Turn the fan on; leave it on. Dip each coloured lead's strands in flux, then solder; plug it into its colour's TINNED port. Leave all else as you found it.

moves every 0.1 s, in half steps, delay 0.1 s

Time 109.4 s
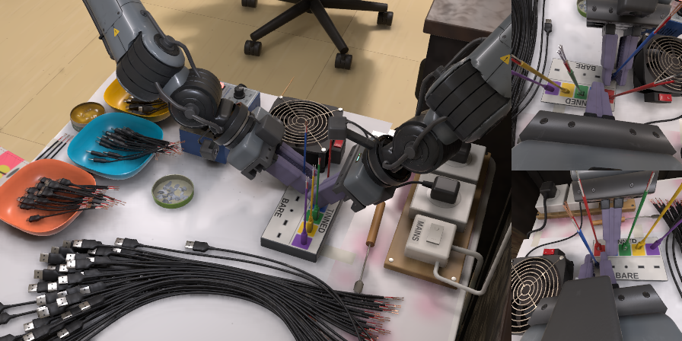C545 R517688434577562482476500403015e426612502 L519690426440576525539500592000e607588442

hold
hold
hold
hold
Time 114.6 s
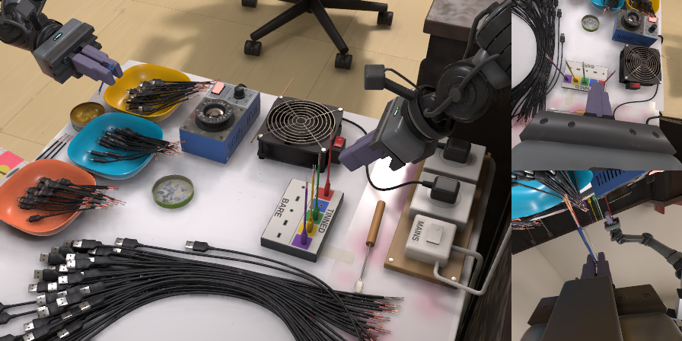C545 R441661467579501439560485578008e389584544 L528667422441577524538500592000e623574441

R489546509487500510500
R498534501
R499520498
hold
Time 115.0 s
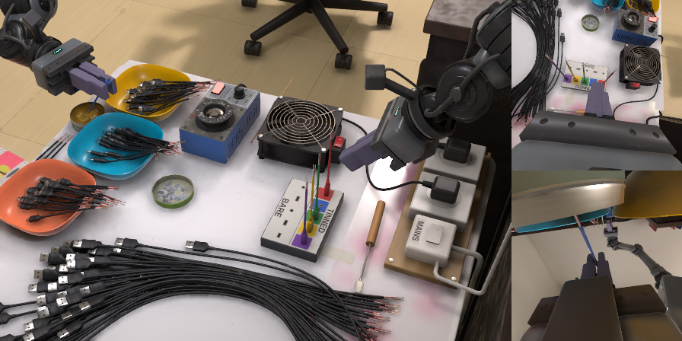C545 R438671470579500439561500579008e395592543 L529667422441577524538500592000e623574441

hold
hold
hold
hold
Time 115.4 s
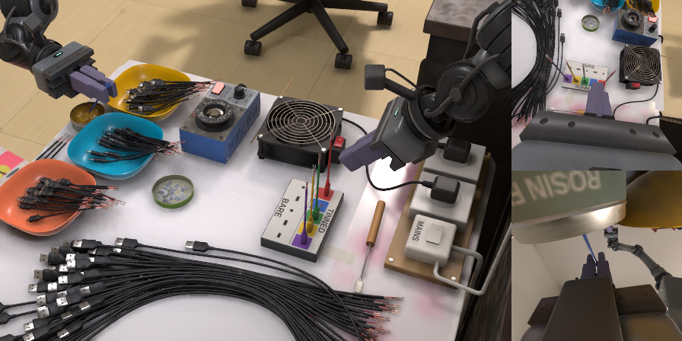C545 R437672470579500439561500579008e395592543 L528667422441577524538500592000e623574441

R501500497
R501498497
hold
hold
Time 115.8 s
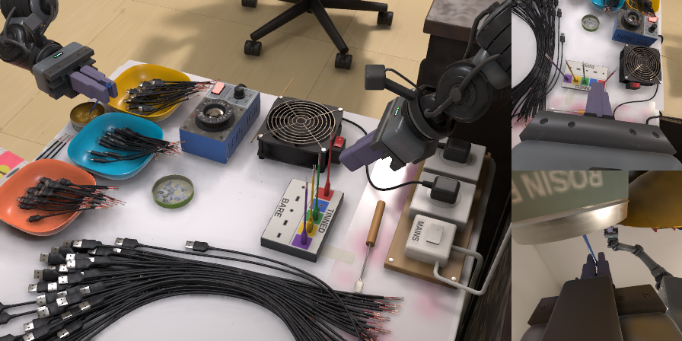C545 R438671469579500439561500579008e395592543 L529667422441577524538500592000e623574441

hold
hold
R500484500
R501466497
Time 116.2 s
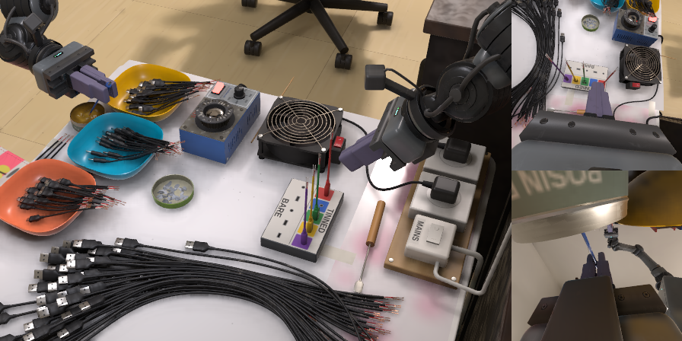C545 R438671469579500439561500579008e395592543 L529667422441577524538500592000e623574441

R512442493
R531424487500498500500
R568430482500496500500
R602446479499496498500
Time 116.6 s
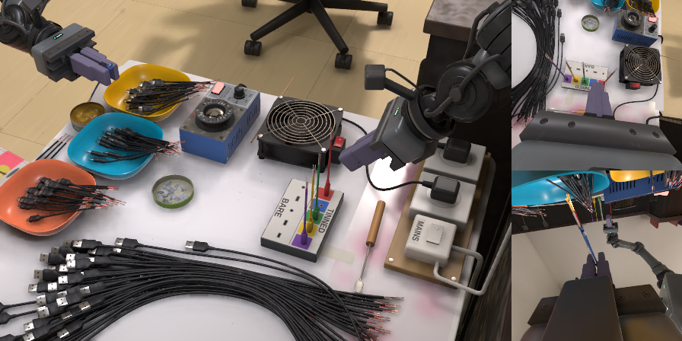C545 R441659468579501439561500579008e388582544 L528667423441577525538500592000e623574441

R620464476499494498500
R622476475500494500500
R618488472500494500500
R617496473500494500500
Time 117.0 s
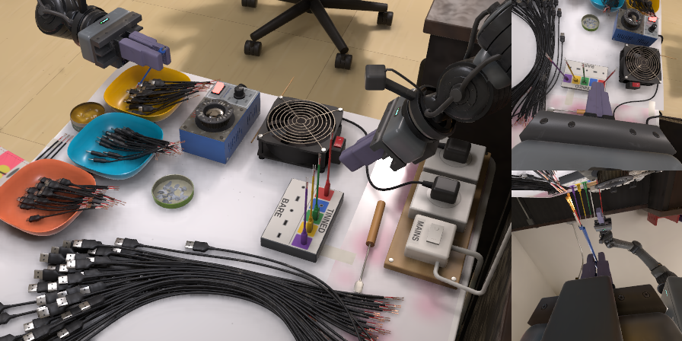C545 R466650462582500442558500582008e387581540 L529667422441577524538500592000e623574441

R613502475501494502500
R600506476501496502500
R569520484
R536534492500498500500
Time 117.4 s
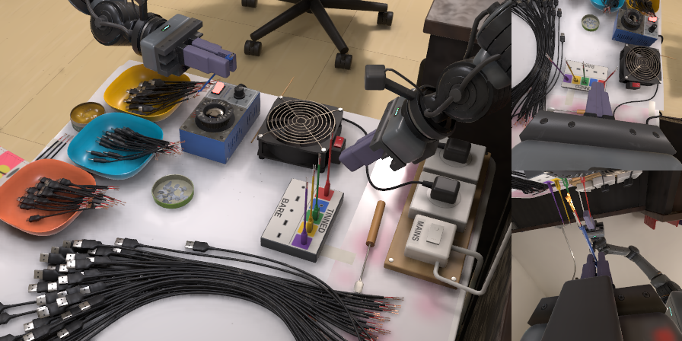C545 R490650456584500445555500584008e394592533 L529667422441577524538500592000e623574441

R512536497
R502530499
R500518500
R500506500
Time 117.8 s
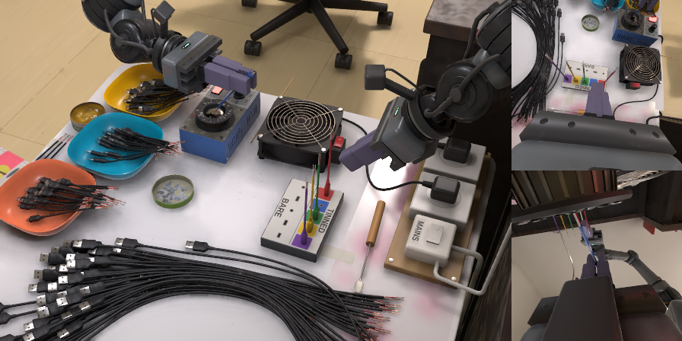C545 R495658455584500446554500584008e399598531 L529667422441577524538500592000e623574441

hold
hold
hold
hold
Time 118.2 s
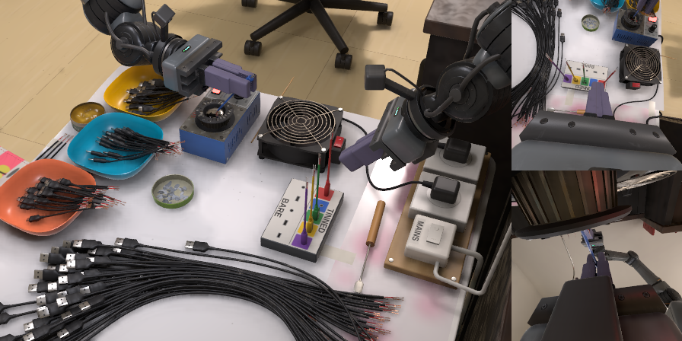C545 R495658455584500446554500584008e400598531 L529667422441577524538500592000e623574441

hold
hold
hold
hold
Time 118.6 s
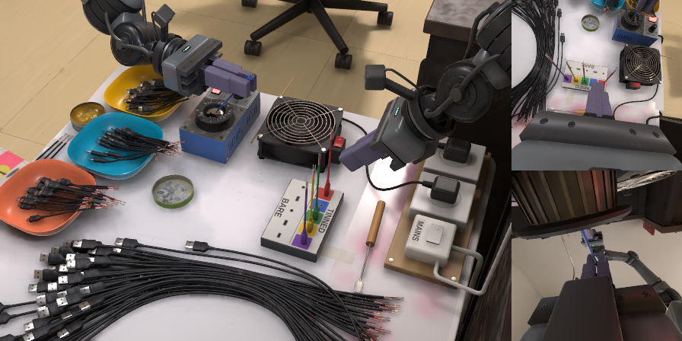C545 R495658455584500446554500584008e400598531 L529667422441577524538500592000e623574441

hold
hold
hold
hold
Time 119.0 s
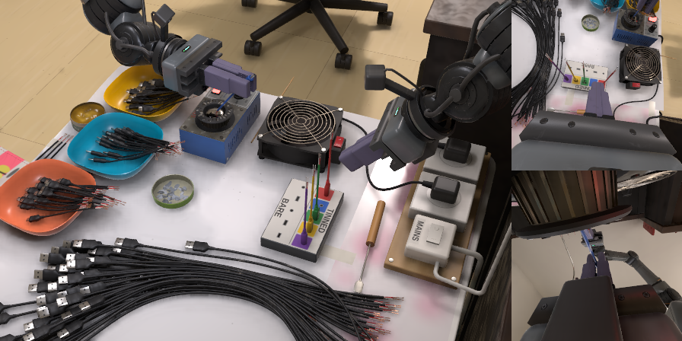C545 R495658455584500446554500584008e400598531 L529667422441577524538500592000e623574441

hold
R500484500
R499468498504500498500
R498462490523500493500
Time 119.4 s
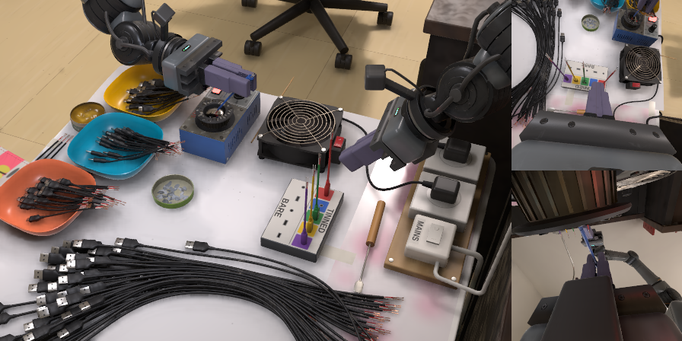C545 R495657455584500446554500584008e399598531 L529667422441577524538500592000e623574441

R497464482546502485500
R499470472572504474500
R502482469590506467500
R505500470600508465500e493490483
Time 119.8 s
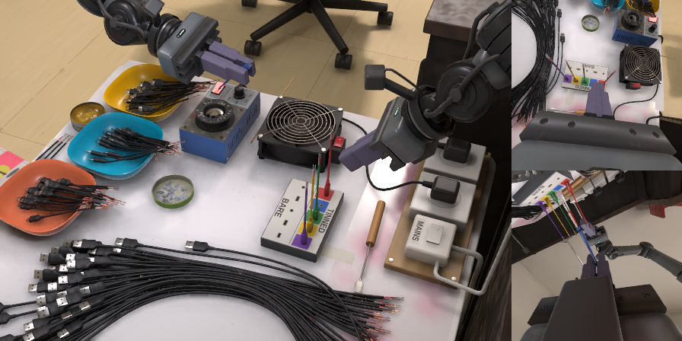C545 R495649451584508446553466578008e395593532 L528667422441577524538500592000e623574441

R507516475604512463500e500500478
R510520476605516465500
R510522478605520467500
R510520476604526468500
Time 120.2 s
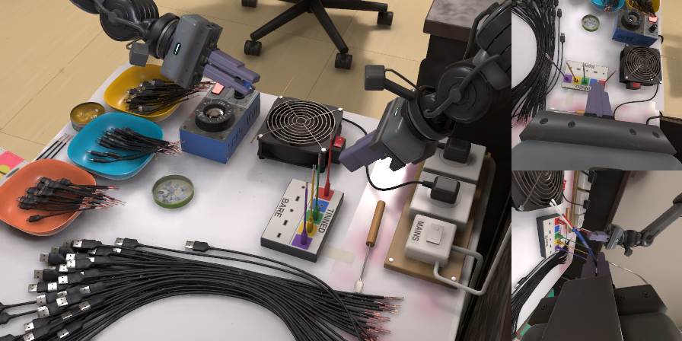C545 R496652445584525452539411523008e394593528 L528667422441577524538500592000e623574441

R508522477602530470500
R508522477601534473500
R508522477600538476500
R510520476599544478500
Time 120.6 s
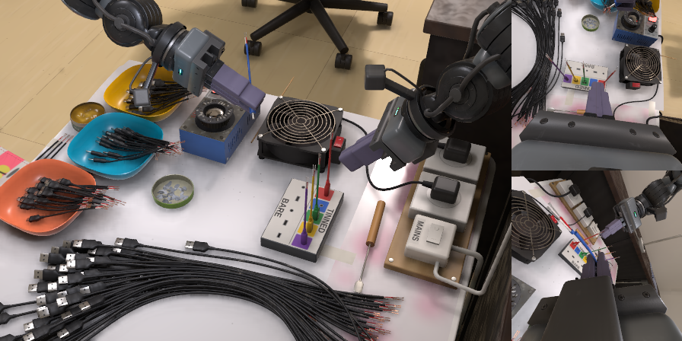C545 R498656440582541459513417445008e398597523 L529667422441577524538500592000e623574441

R512522476596546482500
R519530473586546484500
R533540469575542488500
R553552467552530494500
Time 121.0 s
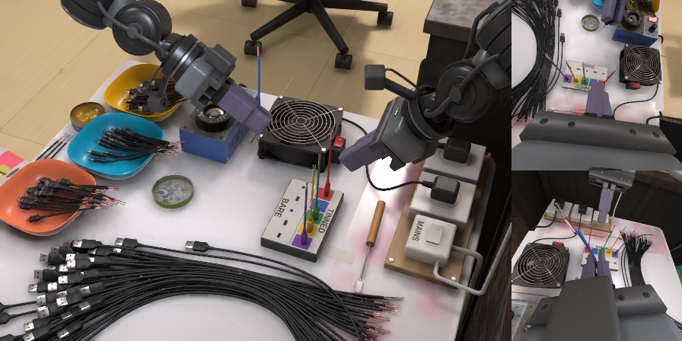C545 R501662435576555466477474406008e405602517 L528667422441577524538500592000e623574441

R568558465525518498500
R569558469512508502500
R564552471505504502500
R552546478
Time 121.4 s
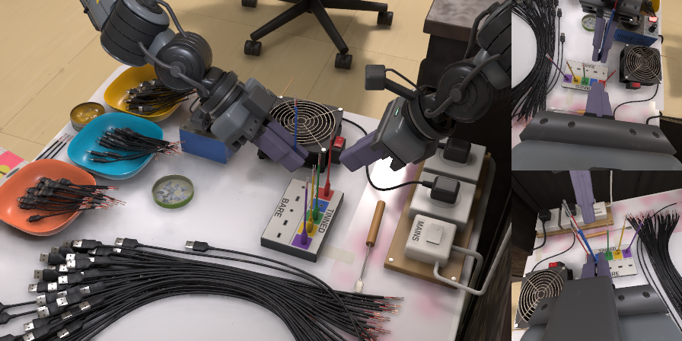C545 R514674427573561470462500407008e420611507 L529667422441577524538500592000e623574441

R539542484
R520534492
R506524498
R498514501
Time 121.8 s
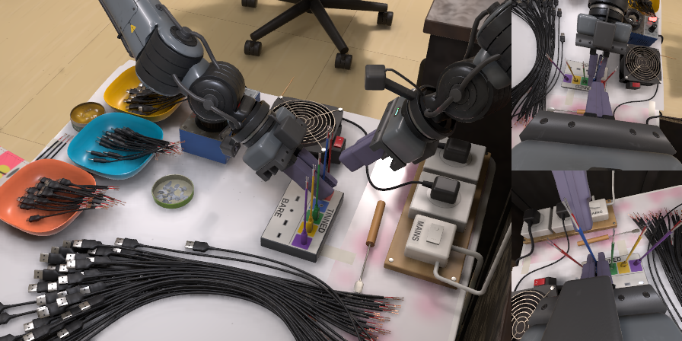C545 R523683424573562470462500408008e431614501 L529667422441577524538500592000e623574441

hold
hold
R500500500
hold
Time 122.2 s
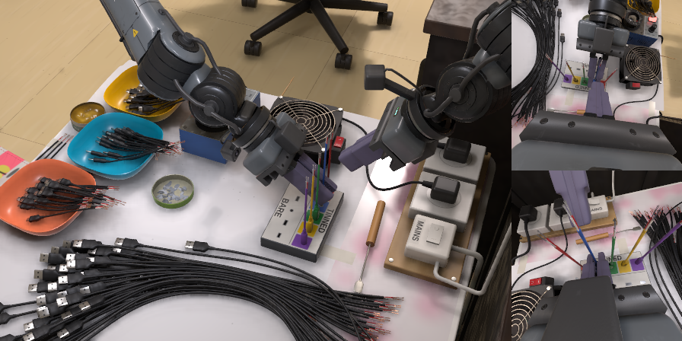C545 R523685424573562470462500408008e432614501 L528667422441577524538500592000e623574441

hold
hold
hold
hold
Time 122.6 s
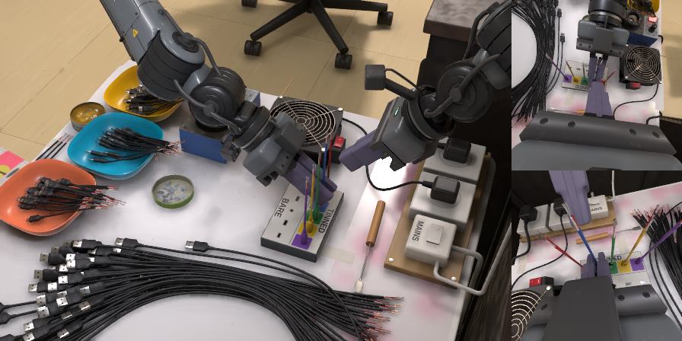C545 R523685424573562470462500408008e432614501 L529667422441577524538500592000e623574441

hold
hold
hold
hold
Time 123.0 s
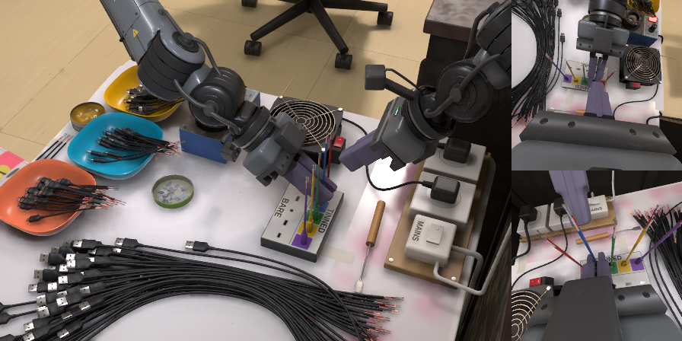C545 R523685424573562470462500408008e432614501 L529667422441577524538500592000e623574441

hold
hold
hold
hold
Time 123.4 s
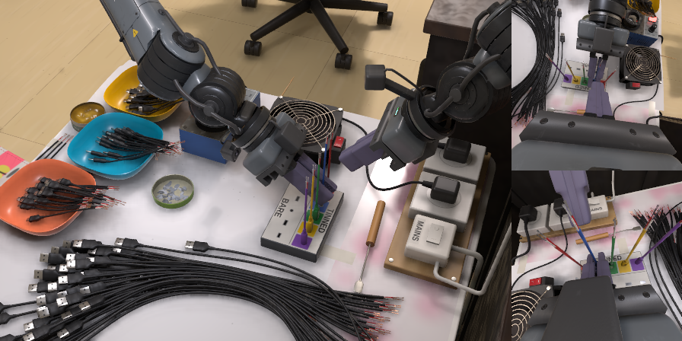C545 R523685424573562470462500408008e432614501 L529667422441577524538500592000e623574441

hold
hold
hold
hold
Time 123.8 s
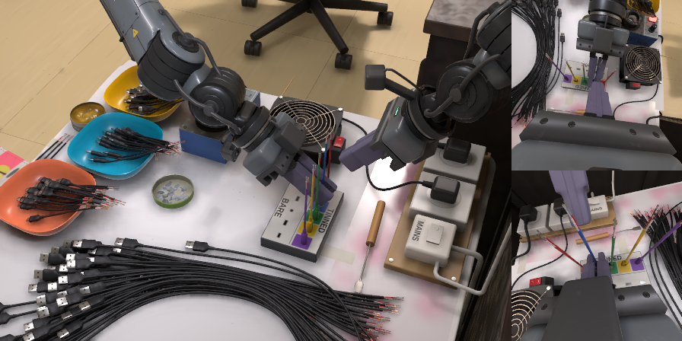C545 R523685424573562470462500408008e432614501 L529667422441577524538500592000e623574441

hold
hold
hold
hold
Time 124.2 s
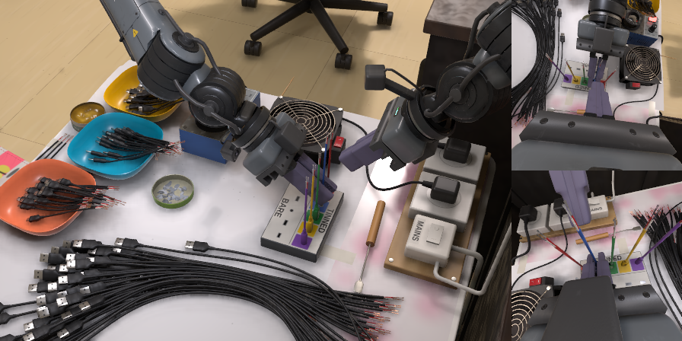C545 R523685424573562470462500408008e432614501 L529667422441577524538500592000e623574441

hold
hold
hold
hold
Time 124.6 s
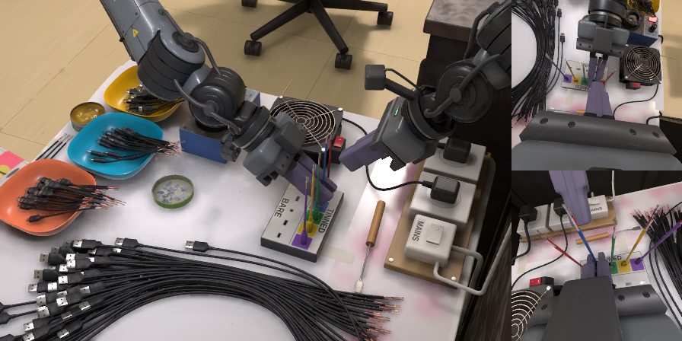C545 R523685424573562470462500408008e432614501 L529667422441577524538500592000e623574441

R499500503
R497502503
R499504503
R498506501
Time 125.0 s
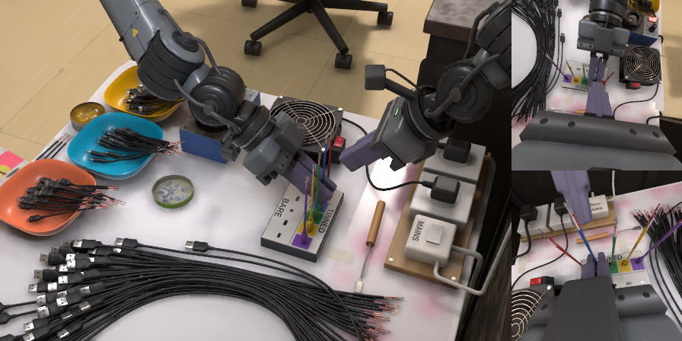C545 R523685424573562470462500408008e431614502 L529667422441577524538500592000e623574441

R500506500
R500508500
R500510500
R500516500
